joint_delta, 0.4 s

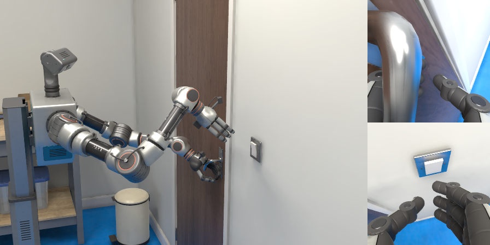R joints 64 56 -20 92 -130 92 -71, 676 -483 1261, 73 -13 -67, -18 -98 0, 12, tips 0 -15 145, 23 14 147, 0 14 147, -23 14 147. L joints 56 -4 -47 44 -135 38 -137, 774 -134 928, 60 -53 -60, -80 -39 -46, 11, tips 0 15 145, 23 -13 146, 0 -13 147, -23 -13 146. Torso joints 750. Base. Camera -76 -2187 1827, 31 91 -27, 95 -32 0

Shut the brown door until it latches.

R500499500497500499498501t500500500i500500500m500500500r500500500 L528503476529405587550509t500500500i500491502m500491502r500490503
